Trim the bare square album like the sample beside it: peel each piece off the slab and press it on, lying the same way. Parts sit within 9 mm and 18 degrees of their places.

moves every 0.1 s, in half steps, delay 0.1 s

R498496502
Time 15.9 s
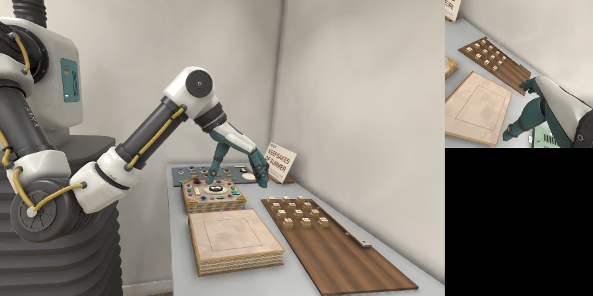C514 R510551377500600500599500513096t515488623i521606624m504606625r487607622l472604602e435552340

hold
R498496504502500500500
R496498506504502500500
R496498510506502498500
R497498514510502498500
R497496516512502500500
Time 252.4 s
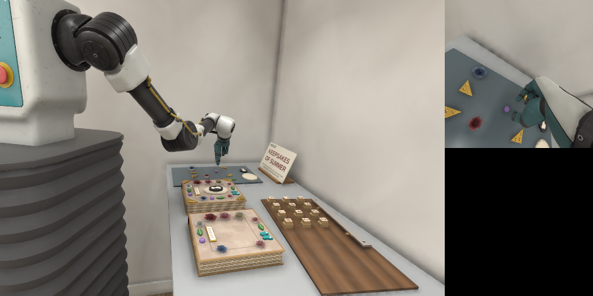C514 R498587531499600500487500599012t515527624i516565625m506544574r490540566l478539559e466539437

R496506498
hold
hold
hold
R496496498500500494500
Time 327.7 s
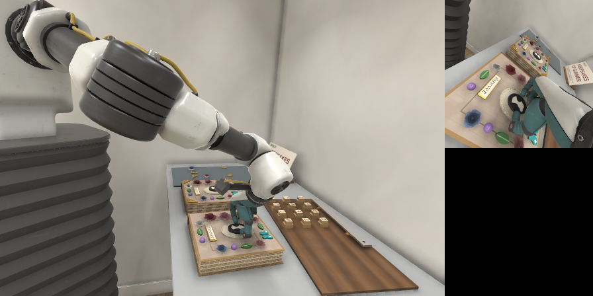C514 R516592390501600501469500595022t517521605i517572606m507545562r490542556l478542551e473504326

R496504500t500500501i500499500
R496498502t500498500i500502500
R496492502t498497500i500503500
R498478500t498497500
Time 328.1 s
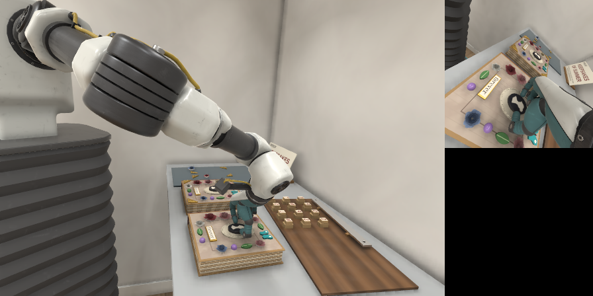C514 R516592391500600501469500595024t517520606i517573606m507545562r490542556l478542551e473502326

R498464500t500498500m500500501r500500501l500500501
R496458500i500502501m500499505r500500503l500499503
R496460502t501499500m500498507r500499504l501497504
R498474502i499502501m500498507r500498507l500499504
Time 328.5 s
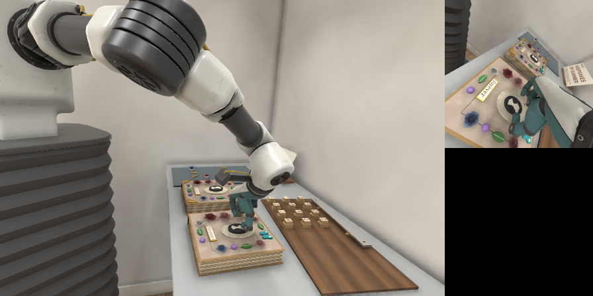C514 R516586390500600500469500595027t516518606i517575607m507545565r490542558l478541552e478489328

R498486502m500499507l500499502
Rr500499504l500500502
Rr500500502
Rr500500502l501500502
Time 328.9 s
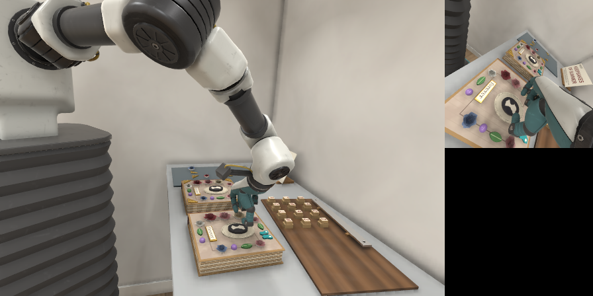C514 R516584391500600500469500595027t516518606i516577607m507543573r490540564l478540556e482480332

Rm500501501
Rl500500502
R496496500l500500502
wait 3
Rt500499501i500501502
Rt501495508i500507510m499500511
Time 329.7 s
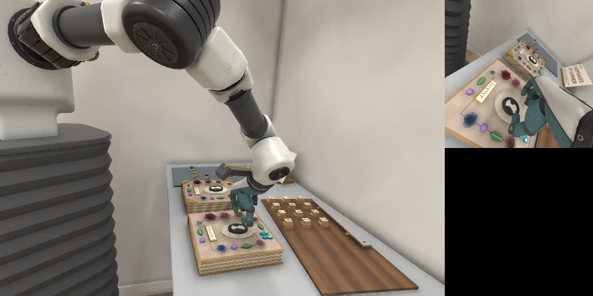C514 R516584390500600500469500595028t516518606i516577608m507544574r490540566l479539559e482480332

Rt503486516i501518517m498514535
Rt499477516i505525514m499537547
Rt497477509i507520506m501558538
Rt498485502m502544518
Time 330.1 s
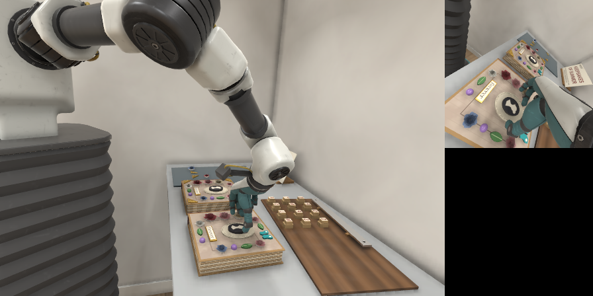C514 R516584390500600500469500595068t518500624i519600625m505565617r490540566l479539559e482480332

Rt499494499i504503500m501526502
Rt500497499m500512499
hold
hold
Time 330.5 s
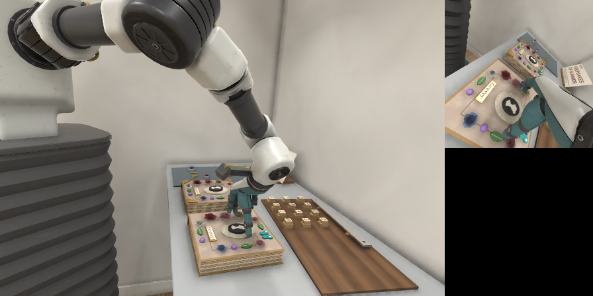C514 R516584390500600500469500595096t516489623i524606624m506604625r490540566l479539559e482480332

hold
hold
R494494502
R488494504500498502500
R482492511502496506500
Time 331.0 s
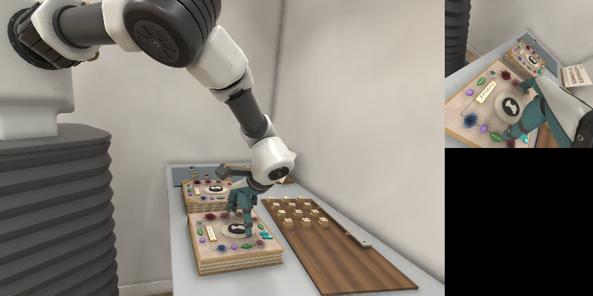C514 R516584391500600500468500595096t515488623i524606624m506606625r490540566l479539559e483479332

R477490517504496510500
R471488523506494510500
R465488529506492512500
R461486538509490514500
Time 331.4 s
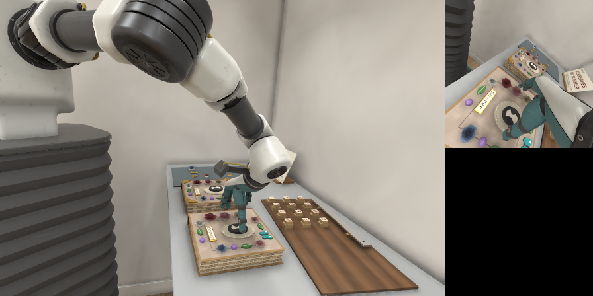C514 R511583394494600504465494593096t515488623i524606624m506606625r490540566l479539559e480485329

R460484544507488514500
R460480552506486512500
R460478560506484510500
R463476566504482508500
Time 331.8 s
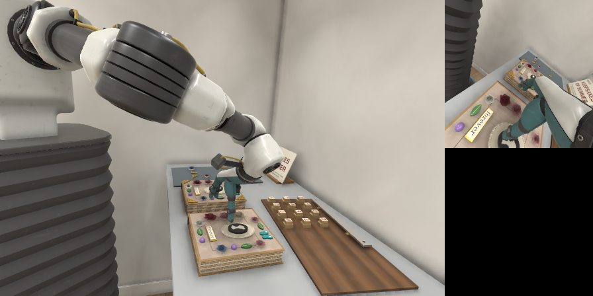C514 R502579405483598508456485589096t515488623i524606624m506606625r490540566l479539559e474503328

R467472571502482504500
R471466577500484500500
R477460579498486498500
R481454581498488494500
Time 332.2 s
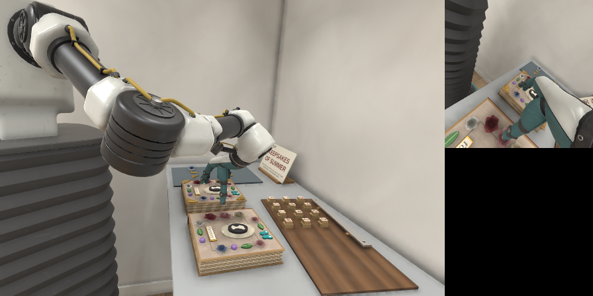C514 R496574418481598507448484584096t515488623i524606624m506606625r490540566l479539559e472518334

R487448581498490490500
R491444578496494488500
R491440574496496488500
R493438568496498488500
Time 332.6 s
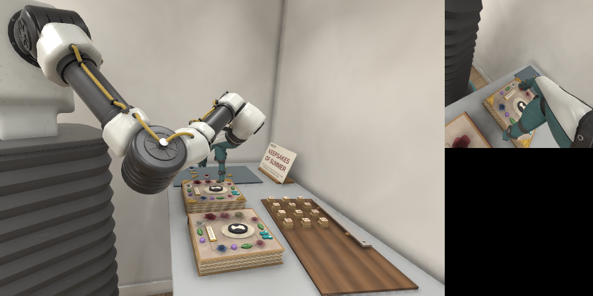C514 R494564434487599503442490581096t515488623i524606624m506606625r490540566l479539559e470533351

R494438560498502488500
R494440552498504488500
R494446542498504488500
R493452534498504490500
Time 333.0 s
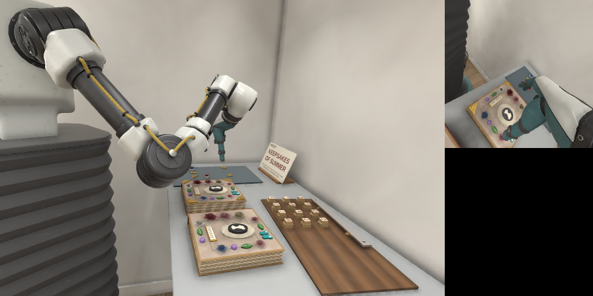C514 R494552446495600501442496581096t515488623i524606624m506606625r490540566l479539559e470540369

R495460526
R495472518500502496500
R496484508
hold
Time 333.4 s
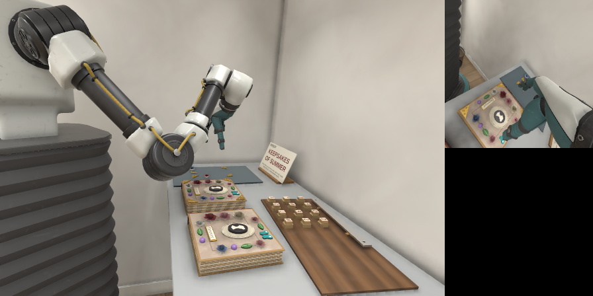C514 R494545450500600500444500583096t515488623i524606624m506606625r490540566l479539559e470541380

R498496500
hold
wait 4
R498500500
hold
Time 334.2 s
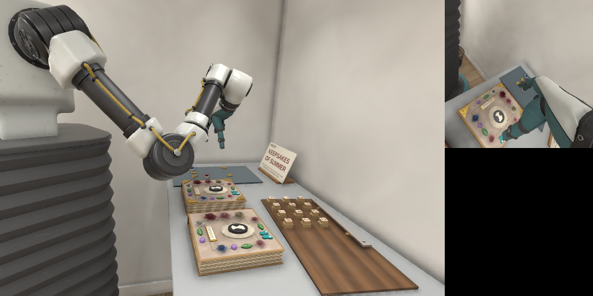C514 R494545450500600500444500583096t515488623i524606624m506606625r490540566l479539559e470540380

hold
hold
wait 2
R502510508t500515501i500488501m500490500
R509526520498498500500t500517501i500485501m500488500
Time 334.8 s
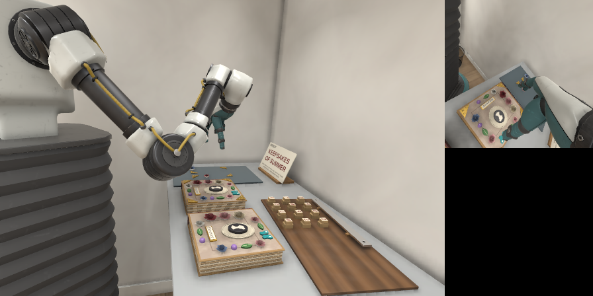C514 R494545450500600500444500583096t515489623i524605624m506606625r490540566l479539559e470541380

R514550541498496500500t499515501i500487500m500488500
R515566565500494498500t499513500i500489500m500488500
R503572586500494498500t500515500i500488500m500488500
R490568600500492498500t500514500i500487500m500488500
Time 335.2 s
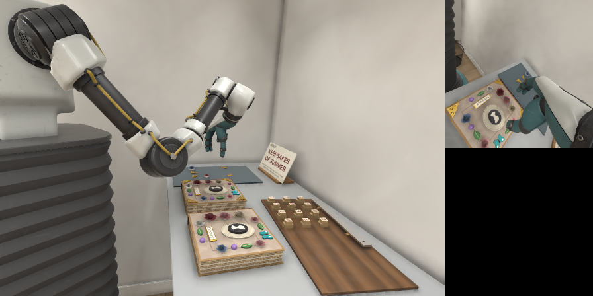C514 R497557460499600500441500581065t515509624i524587625m506590625r490540566l479539559e465544391

R474560605500492498500t500512500i500488500m500488500
R464554608500490498500t500509500i500488500m500488500
R454550608502490498500t500507500i500495500m500488500
R446544606502488498500t500502500i500495500m500495500
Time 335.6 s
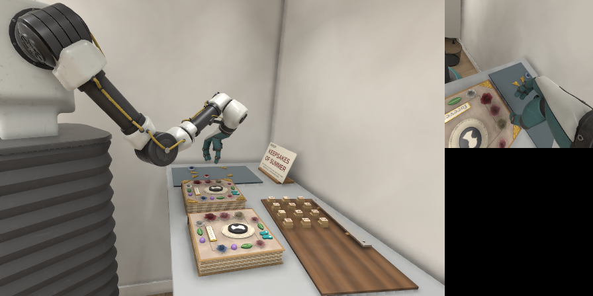C514 R492570481499600499436500577035t515523624i524571625m506575625r490540566l479539559e454543414

R438542601500486498500t500502500i500497500m500495500
R432540597500484498500t500502499m500499499
R431536587502484498500t500501500i500498500m500497500
R435532573502484498500t501505499i499497499m500498499
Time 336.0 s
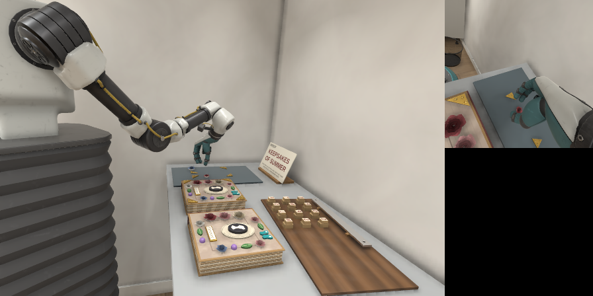C514 R480579501499600499429500570027t515526624i524568625m506569625r490540566l479539559e445537430

R452530548502488498500t500498500i500499500m500501500
R471528525500492498500t500505499i500497499m500498499r500500499
R488526508t500498501i500501501m500500501r499500500
R494524502
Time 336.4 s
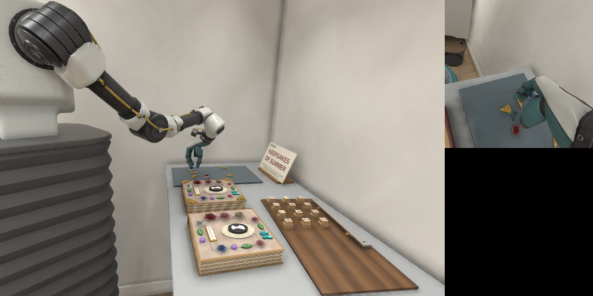C514 R471586511501600499423501564023t515529624i524565625m506567625r490540565l479539559e442531438

R498520500r500500501
R498514500t500499500
hold
hold
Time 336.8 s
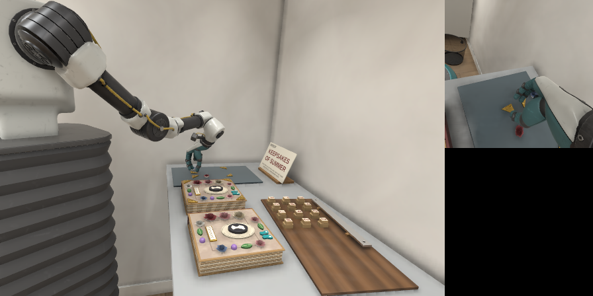C514 R472590511501600499423501564026t515526625i523567626m506568626r490540566l479540559e442530439

hold
R496498498
R498500498
R498508500
R500518500502500502500
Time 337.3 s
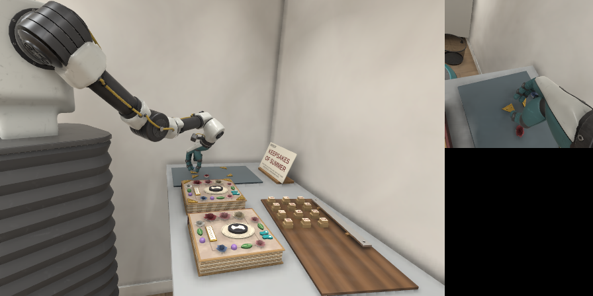C514 R472590511501600499423501564026t515526624i523567626m506568626r490540566l479540559e442530438

R500524500
R500526500
R498520500
R496514500
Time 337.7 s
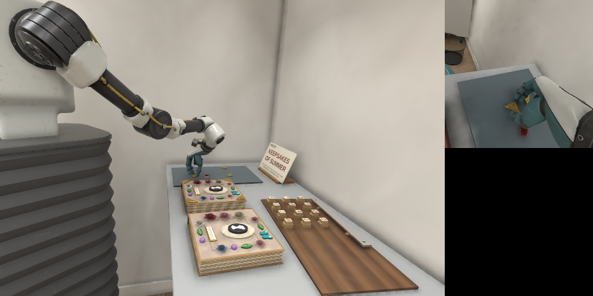C514 R472596511499600500423500564026t515526624i523567626m506568626r490540566l479540559e444529439

hold
R496498500
hold
Rt500505500i500493500m500494500
hold
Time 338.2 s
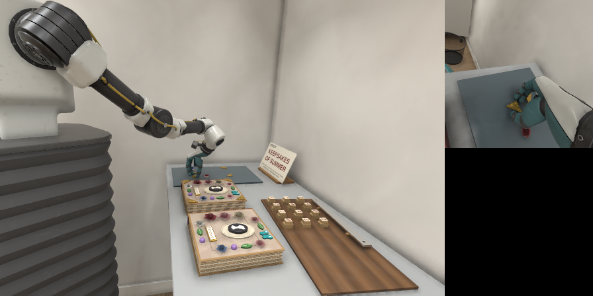C514 R472597511500600500423500564026t515526624i523567626m506568626r490540566l479540559e445528439

Rt500505500i500493499m500494500
Rt500504500i500491499m500494500
Rt500504500m500494500
Rt500505500i500499500m500494500
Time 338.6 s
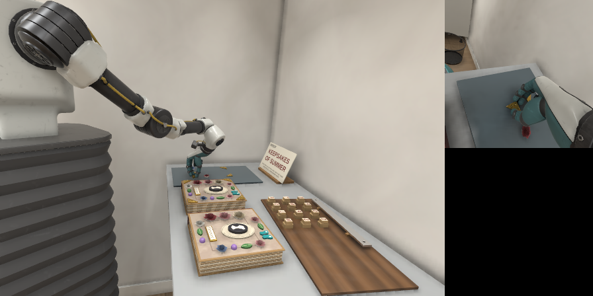C514 R472597511500600500423499564014t515531624i524560626m506561626r490540566l479540559e445528439

Rt500500499m500494499
Rt500506498i499494498m500497498r500500499
Rt501508497i499493498r500500498l500500498
Rt501508498m500497498r500500497
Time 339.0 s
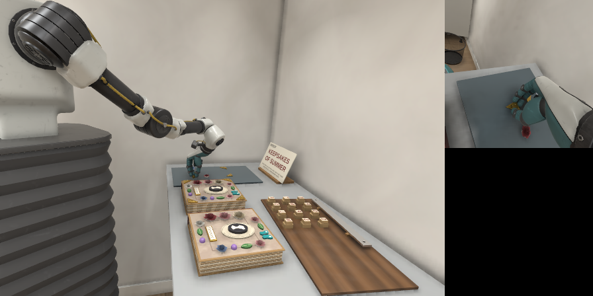C514 R472597511499600500423499564007t515534624i524556625m506557625r490540565l478540559e445528439

Rr500500497l500500498
Rt500504499i499496499m500496498l501500498
Rt500505499r500501498l501501498
Rt500506498i499495498r500501498l501501498
Rt501507498m500495497r500501497l500501498
hold
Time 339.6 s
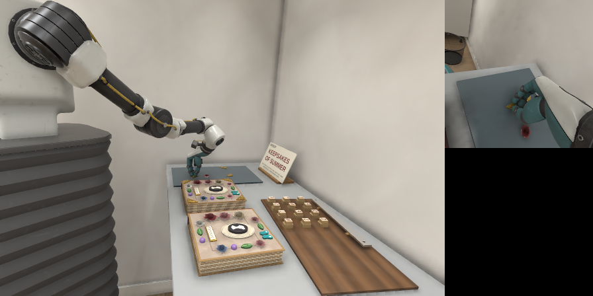C514 R472597511500600500423499564003t516538623i524555625m506557625r490541560l479541554e445528439

R498496498t501509497i498494498m500494497r499501498l500500498
R498492498
R498488498t501511496i498493498m499492497r500501498l500501498
R498482498t501507498i499495498m500495498r500501498
R496466500r500501498l500501498
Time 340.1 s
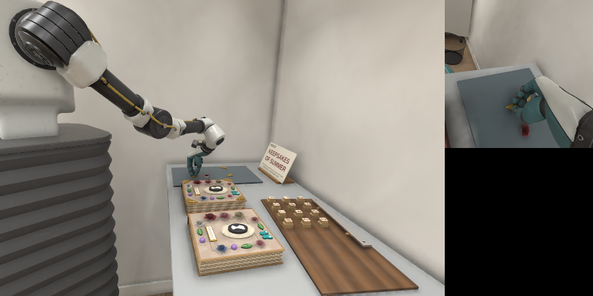C514 R472596511500600500424500564003t515538623i523554625m506557625r490541559l478541553e444528439

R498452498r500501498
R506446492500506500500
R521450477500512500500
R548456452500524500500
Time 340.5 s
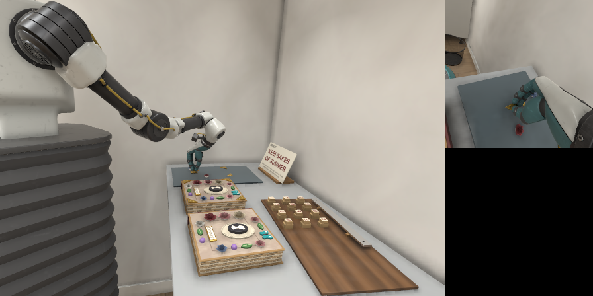C514 R473588510500600500424500565002t516537623i524554625m506556625r490543556l478542551e443531438

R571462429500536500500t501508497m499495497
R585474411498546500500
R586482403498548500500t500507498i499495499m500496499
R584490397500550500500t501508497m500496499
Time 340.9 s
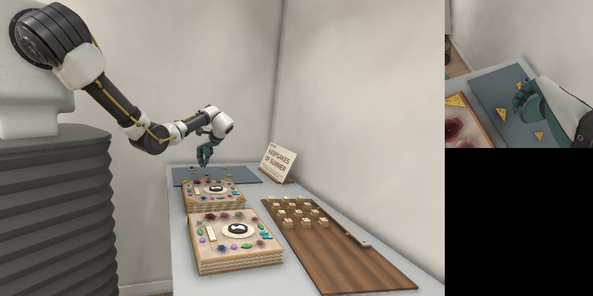C514 R488581495500600500445500583000t516542622i523552624m506552623r490543556l478542551e447543421

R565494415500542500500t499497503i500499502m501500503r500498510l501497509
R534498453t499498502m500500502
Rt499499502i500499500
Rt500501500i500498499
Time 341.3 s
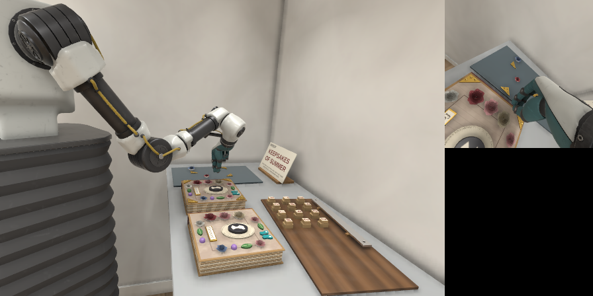C514 R499580481500600500465500594000t515540624i523552626m506551625r490541563l479539557e451547410

R496496502500500500500i501500500
Rt500498499i501506501m500505500
Rt500491500i501513501m500512500
Rt500487500i500513500m500515500
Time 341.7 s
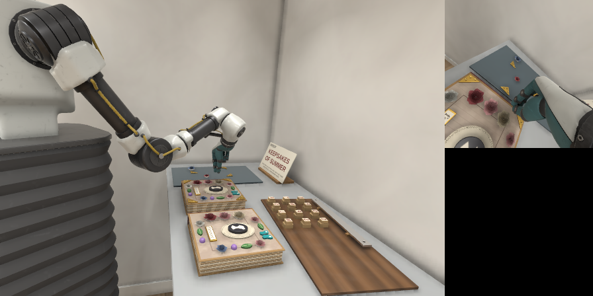C514 R499580481499600500465500594000t515539624i524550626m506553625r490541566l479539560e451547410

Ri500514499m500512500
Ri500510499
hold
hold
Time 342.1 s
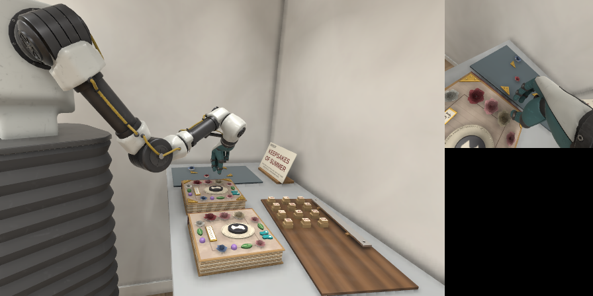C514 R499580481499600500465500594025t515527624i524566625m506567625r490541566l479539560e451547410

hold
hold
R486500511500506500500t500499500i500501500m500501500
R473502527500514500500
R454508548500524498500
